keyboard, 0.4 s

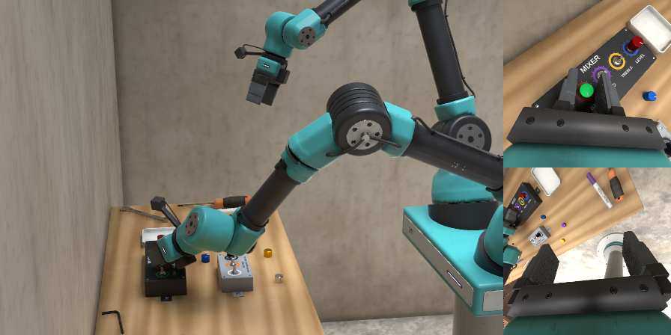R 18 520 2115, -34 93 -15, 30 26 92, 94. L -208 772 1702, -59 57 57, 69 0 72, 28. Camera 839, 0 32 95, 100 1 0

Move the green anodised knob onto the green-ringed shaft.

L> f1 x28
